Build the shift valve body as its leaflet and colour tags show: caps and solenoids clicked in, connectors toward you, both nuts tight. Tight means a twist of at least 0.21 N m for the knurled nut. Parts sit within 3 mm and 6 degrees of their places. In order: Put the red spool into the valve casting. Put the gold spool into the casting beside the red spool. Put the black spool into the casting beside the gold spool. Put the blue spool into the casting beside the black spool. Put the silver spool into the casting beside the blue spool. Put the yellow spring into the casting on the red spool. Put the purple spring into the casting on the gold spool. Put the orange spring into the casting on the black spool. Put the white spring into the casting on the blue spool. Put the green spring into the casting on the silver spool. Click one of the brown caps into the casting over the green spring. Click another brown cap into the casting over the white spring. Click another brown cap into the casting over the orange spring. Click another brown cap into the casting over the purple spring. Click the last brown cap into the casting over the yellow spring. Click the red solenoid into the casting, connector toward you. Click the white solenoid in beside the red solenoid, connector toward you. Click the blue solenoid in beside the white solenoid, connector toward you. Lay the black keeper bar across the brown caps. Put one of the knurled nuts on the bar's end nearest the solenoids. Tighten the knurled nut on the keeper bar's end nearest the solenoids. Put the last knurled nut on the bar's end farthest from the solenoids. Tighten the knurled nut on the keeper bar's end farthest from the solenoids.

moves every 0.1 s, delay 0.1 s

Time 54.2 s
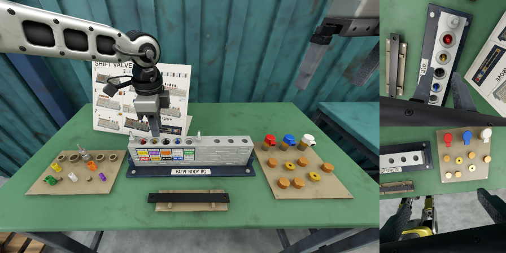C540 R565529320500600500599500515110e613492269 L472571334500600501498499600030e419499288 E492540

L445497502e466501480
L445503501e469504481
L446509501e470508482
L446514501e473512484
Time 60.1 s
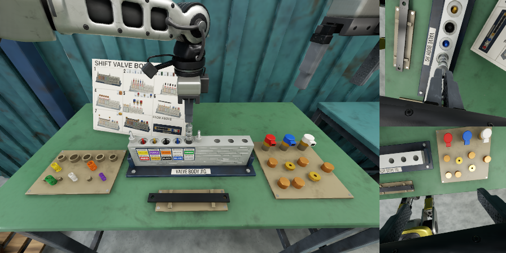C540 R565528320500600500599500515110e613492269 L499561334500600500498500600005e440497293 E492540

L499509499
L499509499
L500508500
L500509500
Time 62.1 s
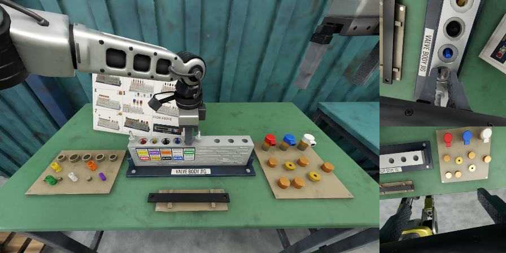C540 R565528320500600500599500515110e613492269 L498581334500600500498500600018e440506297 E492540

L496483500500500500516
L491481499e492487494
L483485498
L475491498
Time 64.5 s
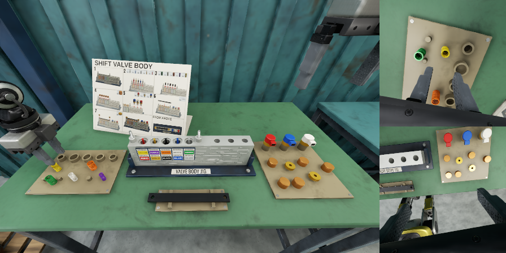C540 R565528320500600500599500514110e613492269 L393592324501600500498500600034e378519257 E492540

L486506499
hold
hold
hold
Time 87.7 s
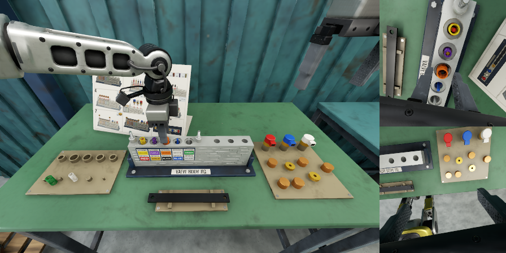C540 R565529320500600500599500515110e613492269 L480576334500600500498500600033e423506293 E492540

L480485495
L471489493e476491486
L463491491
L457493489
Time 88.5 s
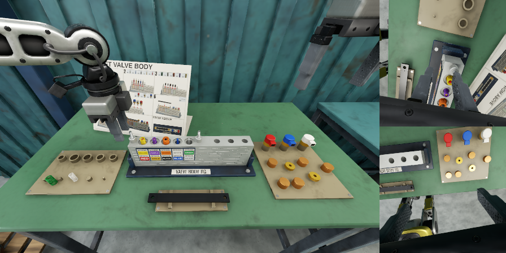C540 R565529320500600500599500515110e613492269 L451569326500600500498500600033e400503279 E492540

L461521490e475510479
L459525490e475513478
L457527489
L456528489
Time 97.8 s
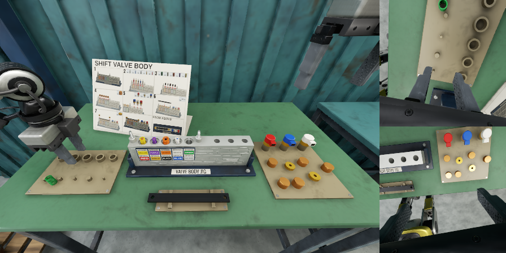C540 R565529320500600500599500515110e613492269 L417583318500600501498499600037e380514259 E492540

L453522490e488513476
L457520491e491509479
L466515493
L475511495
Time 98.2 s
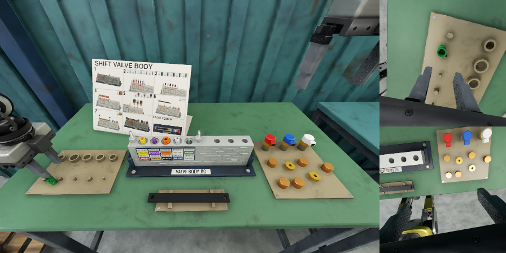C540 R565529320500600500599500515110e613492269 L397592314500600501498499600037e374520248 E492540

L485506497
hold
hold
hold
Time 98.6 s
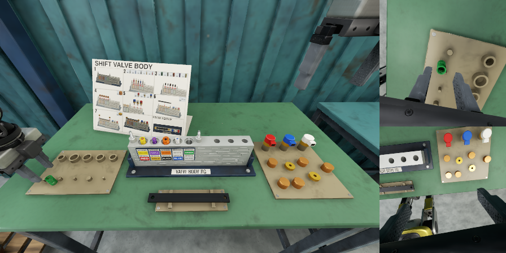C540 R565529320500600500599500515110e613492269 L392594313500600501498499600037e373522245 E492540

L501505499
L501510499499501500500
L500513499
L500513499
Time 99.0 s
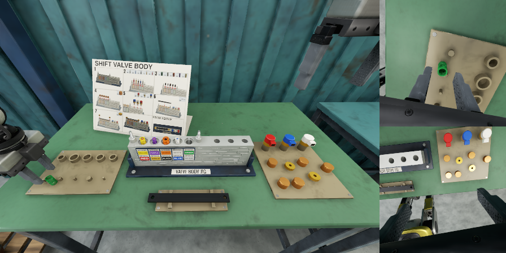C540 R565529320500600500599500515110e613492269 L393597313500600500499500600037e373523245 E492540

L500512499
L500509500e500506502
L500505500e500507502
L500502500
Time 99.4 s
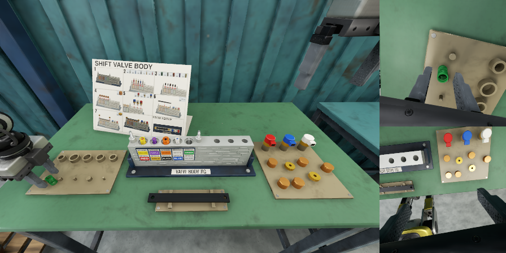C540 R565529320500600500599500515110e613492269 L392602312500600500499500600037e373525246 E492540

hold
L500500500500500500464
hold
hold
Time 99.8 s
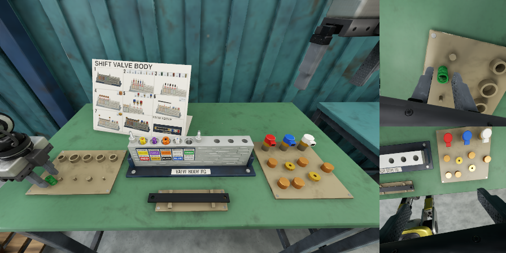C540 R565529320500600500599500515110e613492269 L392602312500600500499500600017e373526246 E492540

hold
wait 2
L500492500
L501485500
L504482501
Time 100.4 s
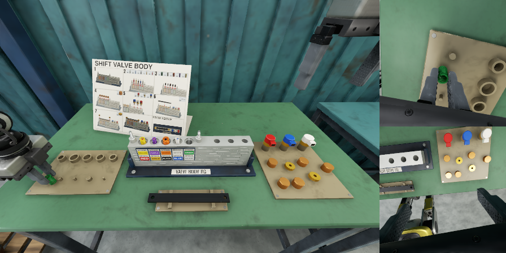C540 R565529320500600500599500515110e613492269 L393599312500600500499500600017e373525246 E492540

L509482502
L517484504
L524487505
L533486506
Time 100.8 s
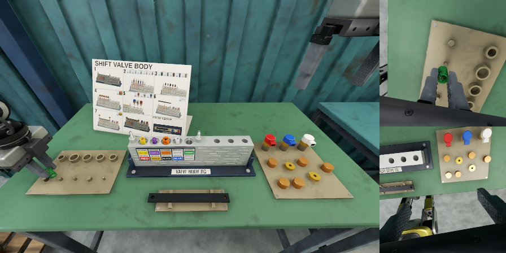C540 R565529320500600500599500514110e613492269 L398593313500600500499500600017e373523247 E492540

L541483508
L546481509500499500500e513485526
L548480510e516482528
L548480510
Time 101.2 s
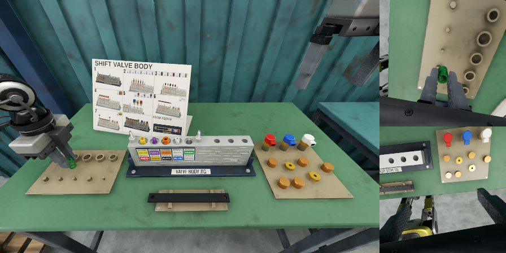C540 R565529320500600500599500514110e613492269 L416585317499600500498500600017e377519255 E492540

L547480510
L547480510
L547480510
L546481509
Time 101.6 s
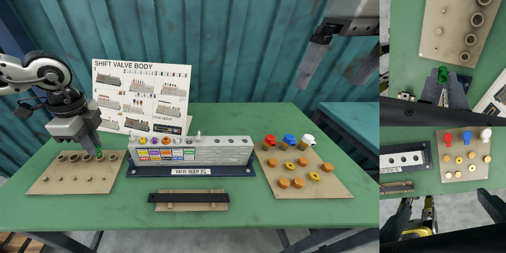C540 R565529320500600500599500515110e613492269 L436576322500600500498500600017e386512268 E492540

L544482509e528486524
L538486507e526486519
L532490506
L532496507
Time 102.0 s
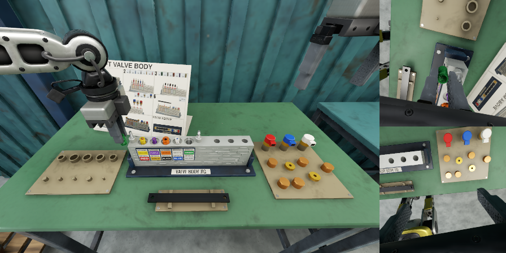C540 R565529320500600500599500515110e612492269 L454570325499600500498500600017e398507279 E492540

L537500508
L544503509
L549504510
L551504510
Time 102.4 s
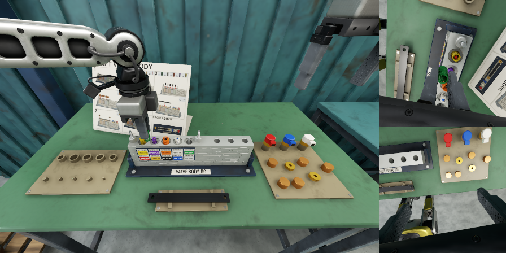C540 R565529320500600500599500515110e613492269 L471570329500600499498501600017e410506287 E492540

L550504510
L545503509e543501513
L538503508
L528501506
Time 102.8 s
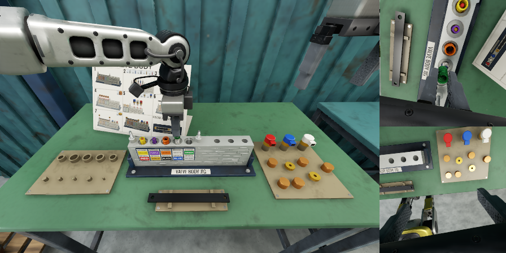C540 R565529320500600500599500514110e612492269 L492571333499600499498501600017e429507295 E492540

L519501504
L510501502
hold
hold
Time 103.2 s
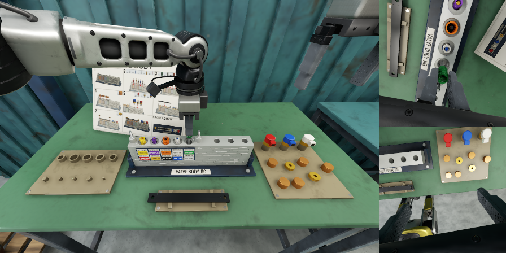C540 R565529320500600500599500515110e613492269 L499572335500600500498500600017e438508297 E492540

hold
hold
L499504500
L498509499
L498510499
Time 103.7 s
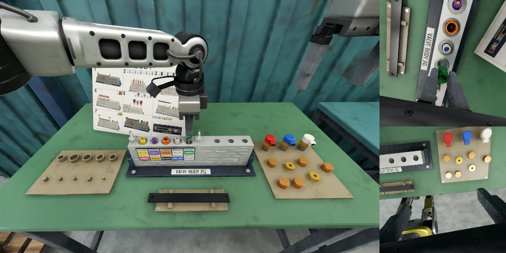C540 R565529320500600500599500515110e613492269 L498573335500600500498500600017e437509297 E492540

L499509499
L500510500
L500513500
L500513500
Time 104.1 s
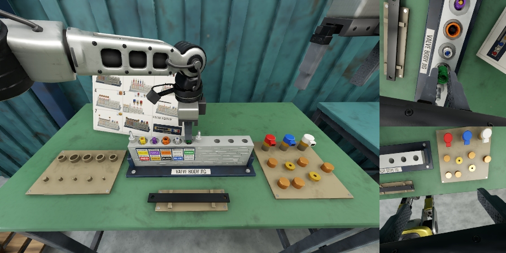C540 R565529320500600500599500515110e613492269 L498577334500600500498500600017e437510298 E492540

L500511500
L500506500
L500502500
hold
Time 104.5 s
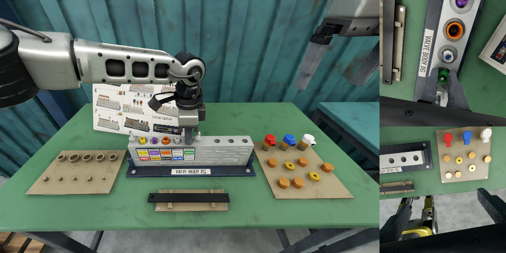C540 R565529320500600500599500515110e613492269 L498581334500600500498500600017e437513298 E492540

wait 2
R502500500500501500500
R504500500500503500500
R506500500501504500500
R509500500501506501500e504501493
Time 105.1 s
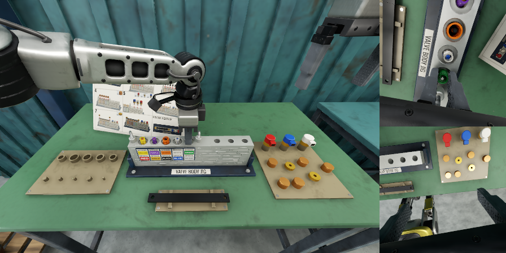C540 R566529320500600500599500513110e613493269 L498581334500600500498500600017e437513298 E492540

R512500499501508501500e504501491
R514499499501510501500e505502490
R516500499501512501500e506504489
R518501499501513502500e507505488
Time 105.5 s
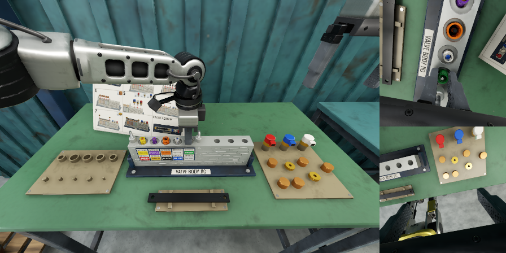C540 R571529319499600501600501501110e615494265 L498581334500600500498500600017e437513298 E492540

R519503498501514502500e508507486
R520503497501515502500e508508486
R520505496500516503500e509510485
R521506496500517504500e510512484
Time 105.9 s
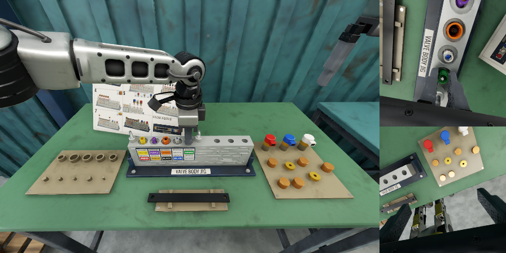C540 R579529319496600504598505480110e619496259 L498581334500600500498500600017e437513298 E492540

R521508496500518505500e510514486
R519510496499518505500e509515487
R517512497499518506500e508516488
R516514497499518506500e508519490
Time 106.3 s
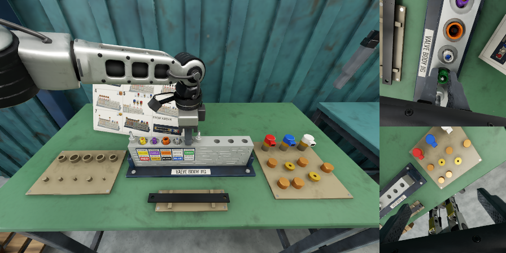C540 R587533317489599505589512455110e623503253 L498581334500600500498500600017e437513298 E492540

R514516498498517506500e508521492
R510517499497516507500e507521495
R506518500496516507500e506522498
R502519501496515507500e505522500
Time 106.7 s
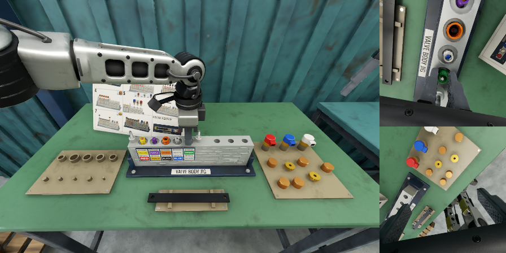C540 R593540316481598506572518434110e626512249 L498581334500600500498500600017e437513298 E492540

R499520503495514507500e504522503
R495519505495513506500e503522506
R492519506494512505500e502521510
R489518507494510505500e501518512
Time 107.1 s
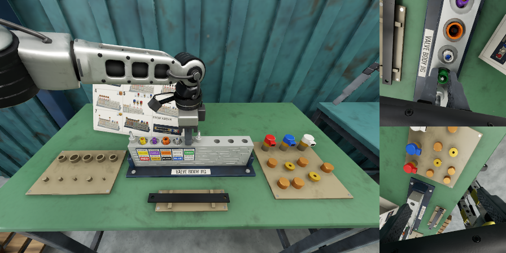C540 R593548317472596504554520418110e628521251 L498581334500600500498500600017e437513298 E492540

R486516509494509504500e499516514
R484514509495508502500
R482512509495508501500e497513518
R482510510495507500500e496508519 Le500499499
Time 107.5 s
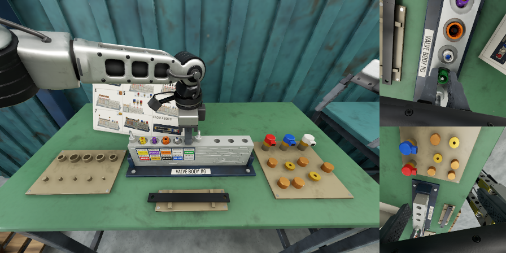C540 R587555321467594500541515410110e628528257 L498581334500600500498500600017e437512298 E492540

R482508510495506499500e495503519 Le500499499
R481506511495507498500e494501522
R480505511495507496500e493497522 Le501499500
R482503509497506495500e493494519
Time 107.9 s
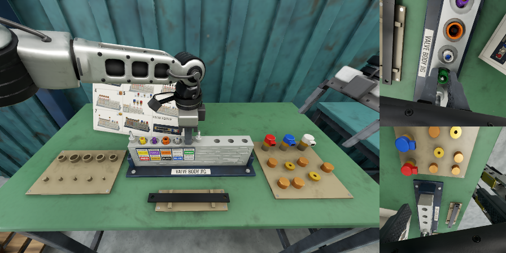C540 R580558325468595497532508405110e626531265 L498581334500600500498500600017e437512298 E492540

R486501508498506494500e494493516 Le500499499
R488500507498505494500e493491515
R490498507499506494500e493490514
R492498506499506493500e494488511
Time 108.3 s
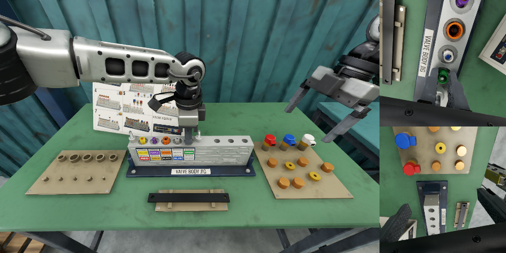C540 R573559328476597495524501403110e623528273 L498581334500600500498500600017e437511298 E492540

R494498506500506493500e494487510
R495497506500505493500e495488508
R497497505500505493500e495488507
R499496504501505493500e495488506
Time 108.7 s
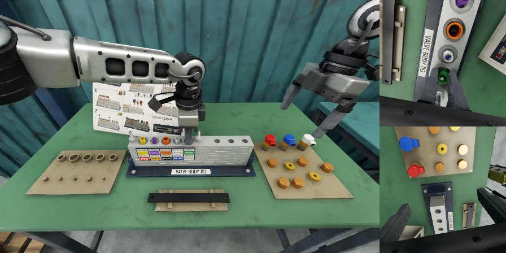C540 R570558331485599496515499401110e620523277 L498581334500600500498500600017e437512298 E492540

R500496504501505494500e496489504
R500496503501505495500e496491504
R501496503501505495500e496490503
R501497502501504496500e497492502
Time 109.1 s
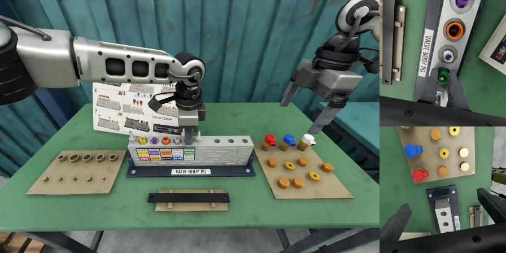C540 R570556333494600499507499400110e618518280 L498581334500600500498500600017e437512298 E492540

R501498502501503497500
R501499501
R501499501500501499500
Re499494499
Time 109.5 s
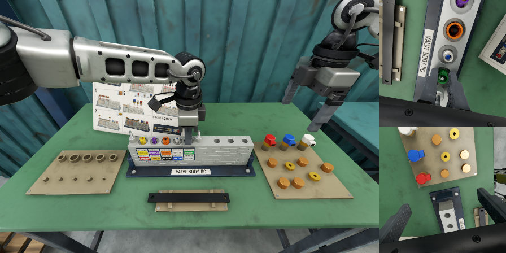C540 R570555333499600500502500400110e617516280 L498581334500600500498500600017e437512298 E492540

hold
R500499500
hold
R500500500 L500501500501500500515
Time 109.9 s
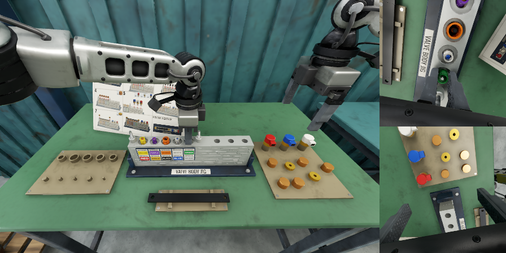C540 R570555334500600500502500400110e617514280 L498581334500600500498500600017e437512298 E492540

L500501500501500500514
hold
R500500499
R500500499500500499460
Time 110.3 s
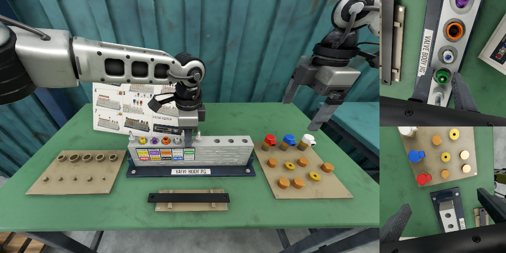C540 R570555333500600500502500400110e617514280 L498581334500600501498499600032e437511298 E492540

R500507499500500499460 L500495500
R500519499500500500460 L500488500
R501533498500500500462 L497482500
R500544498 L492480499
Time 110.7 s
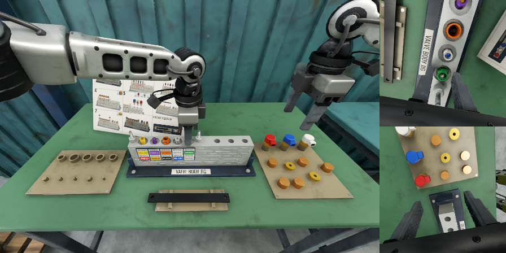C540 R570563333500600500502500400040e618517280 L497577334500600500498500600031e437509297 E492540

R500550497 L484483497
R500553497 L476490496
R500550497 L466494494
R500545498 L456494493
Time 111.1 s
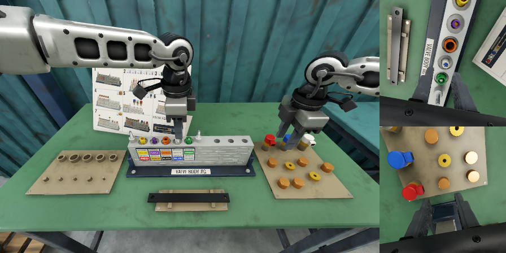C540 R570583332501600499502499400039e619522279 L490572333500600501498499600031e431507295 E492540

R500535499 L449493492
R500524500 L446492491
R500513500501500500500 L446492490
R500505500 L446492491
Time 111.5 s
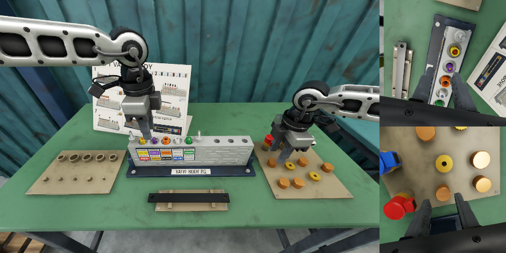C540 R571596331501600500502500400039e619526280 L468569329500600501498499600031e412505288 E492540

L446493491
L445493491
L445492491
L446492491e471503467
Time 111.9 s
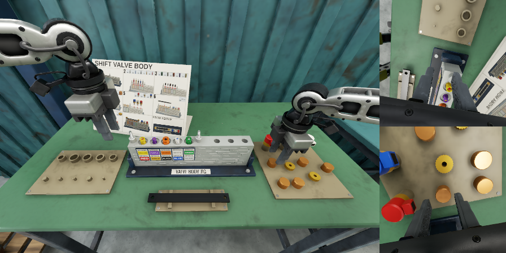C540 R571597331500600500502500400039e619527280 L441565324500600501498499600031e391507272 E492540

Re499496501 L449493491
L454494492
L464495494
L475497496
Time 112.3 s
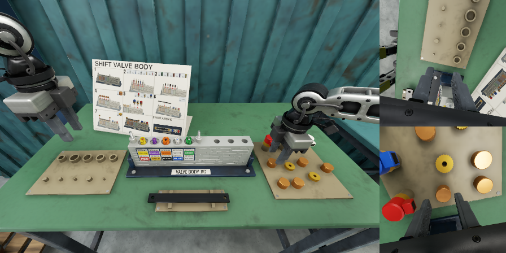C540 R571597331501600500502500400039e619526280 L422563321500600501498499600031e382509260 E492540

L486498498
hold
hold
L500500500
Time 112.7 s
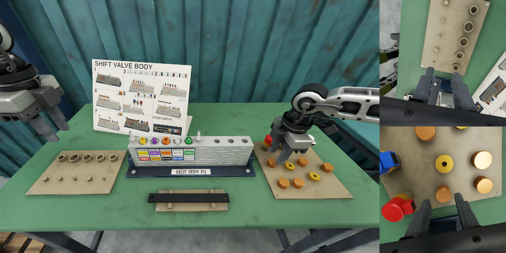C540 R571597331501600500502500400039e619526280 L418562320500600501498499600031e380510258 E492540

hold
R500501500
R500506499
R500511499
R500513500
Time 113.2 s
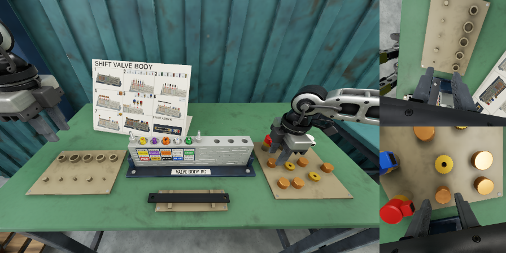C540 R571599331501600500502500400039e619526280 L418562320500600501498499600031e380510258 E492540

R500513500500500501500
R500512500
R501510500
R500505500
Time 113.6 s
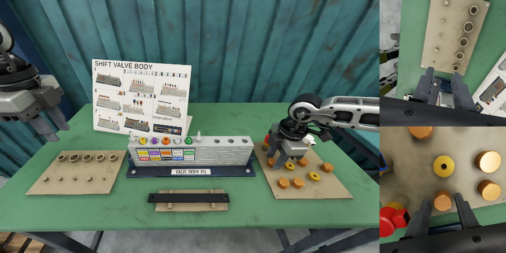C540 R571604331500600500502500400039e618528281 L418562320500600501498499600031e380510258 E492540

hold
hold
R500500500500500500461
hold
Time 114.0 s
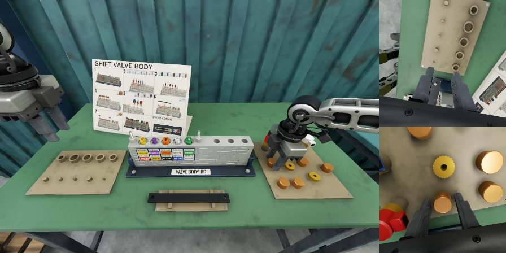C540 R571605331500600500502500400039e618528281 L418562320500600501498499600031e380510258 E492540

hold
hold
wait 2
R500492500
R500483500
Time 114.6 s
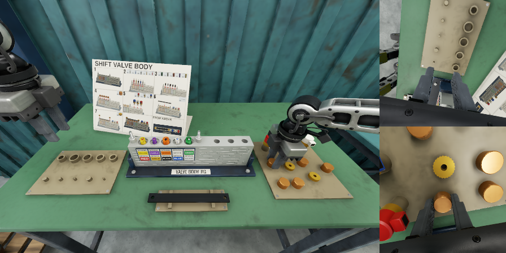C540 R571604331500600500502500400028e618528281 L418562320500600501498499600031e380510258 E492540

R498473500
R495466500
R489465501
R482467501
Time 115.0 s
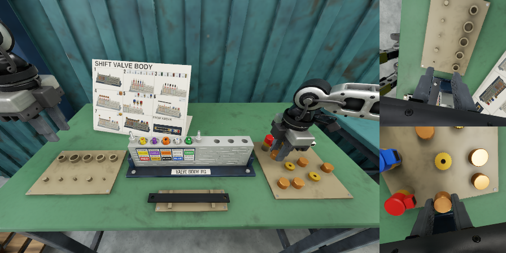C540 R569592331500600500502500400028e619526280 L418562320500600501498499600031e380510258 E492540

R473468502e488485516
R465469502e483482521
R459471502e477480525 L500500500
R456475502
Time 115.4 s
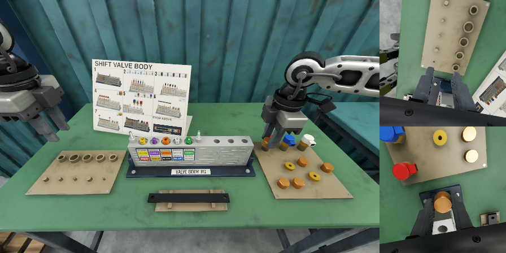C540 R556578332500600500502500400028e614520286 L418562320500600501498499600031e380510258 E492540

R453480503
R451484503
R450486502
R450487502
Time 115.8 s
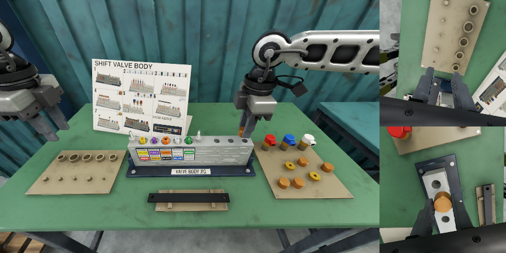C540 R536570333500600500502500400028e601512298 L418562320500600501498499600031e381510258 E492540

R450488503e459486521
R450489503500500500500e457488519
R454491502e459491515
R459496502e464495512
